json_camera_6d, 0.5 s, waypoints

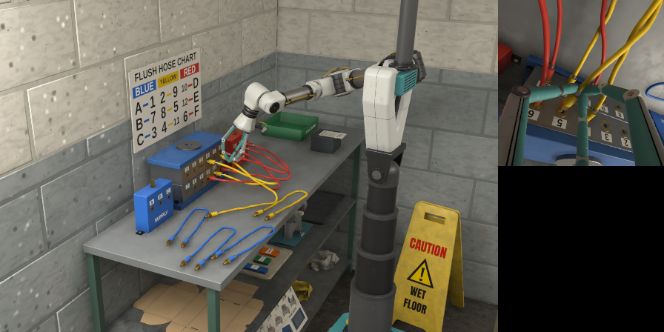R -78 -26 2437, -38 84 39, -43 21 -88, 3, tips 0 -12 198, 4 5 198, -2 5 196. Base. Camera 1027, 1 -93 -38
{"arm": {"position": [-0.078, -0.026, 2.437], "rotation": [0.815, 0.507, -0.283, -0.435, 0.211, -0.875], "gripper": 0.003, "thumb": [0.000, -0.012, 0.198], "index": [0.004, 0.005, 0.198], "middle": [-0.002, 0.005, 0.196]}, "base": [0.000, 0.000, 0.000]}

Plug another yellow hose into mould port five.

{"arm": {"position": [-0.094, -0.017, 2.439], "rotation": [0.822, 0.499, -0.275, -0.424, 0.215, -0.880], "gripper": 0.057, "thumb": [0.000, 0.024, 0.181], "index": [-0.037, -0.021, 0.170], "middle": [0.033, -0.019, 0.172]}, "base": [0.000, 0.000, 0.000]}
